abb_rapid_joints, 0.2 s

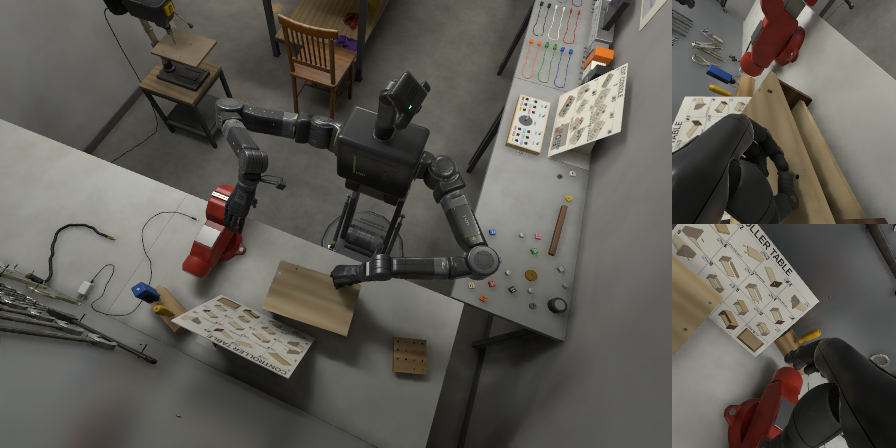R joints 121 73 -94 124 78 -89 46, 402 -329 332, 0 -17 -99, 100 0 0, 96, tips 15 -12 123, 21 105 124, 4 106 125, -13 107 121, -28 104 102. L joints 87 43 -95 112 79 -40 -16, 445 39 147, 29 -5 -95, -11 99 -9, 0, tips 18 -37 106, 19 -53 108, 6 -45 63, -10 -43 56, -22 -42 51. Torso joints 372. Base. Camera 733 153 1380, -37 -17 -91, -40 92 -1
T_ROB_R: MoveAbsJ [121.4,72.8,-94.0,123.6,78.0,-89.0,45.5], vmax, fine, tool0;
T_ROB_R: g_MoveTo 96.0;
T_ROB_R: Set_thumb [15.2,-12.0,122.9];
T_ROB_R: Set_index [21.0,105.4,124.3];
T_ROB_R: Set_middle [3.8,106.0,125.0];
T_ROB_R: Set_ring [-12.9,107.1,121.5];
T_ROB_R: Set_little [-27.6,103.9,102.5];
T_ROB_L: MoveAbsJ [86.6,42.5,-94.6,111.7,79.4,-39.9,-16.0], vmax, fine, tool0;
T_ROB_L: g_MoveTo 0.0;
T_ROB_L: Set_thumb [18.4,-36.7,105.7];
T_ROB_L: Set_index [19.1,-52.6,107.9];
T_ROB_L: Set_middle [6.4,-44.6,62.9];
T_ROB_L: Set_ring [-10.2,-42.7,56.2];
T_ROB_L: Set_little [-21.8,-41.6,51.0];
Set_torso [372.1];
Set_base [0.0,0.0,0.0];

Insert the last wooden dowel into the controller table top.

T_ROB_R: g_MoveTo 95.7;
T_ROB_R: Set_thumb [15.5,-12.3,123.3];
T_ROB_R: Set_index [21.1,105.6,124.3];
T_ROB_R: Set_middle [3.9,106.2,125.0];
T_ROB_R: Set_ring [-12.8,106.7,121.8];
T_ROB_R: Set_little [-27.7,104.9,102.2];
T_ROB_L: MoveAbsJ [85.8,43.0,-95.3,114.8,68.9,-39.4,-10.7], vmax, fine, tool0;
T_ROB_L: Set_thumb [18.5,-45.6,101.7];
T_ROB_L: Set_index [20.3,-44.6,102.9];
T_ROB_L: Set_middle [6.5,-44.7,62.8];
T_ROB_L: Set_ring [-10.5,-42.3,55.7];
T_ROB_L: Set_little [-21.2,-40.7,51.6];
Set_base [0.3,0.2,0.0];
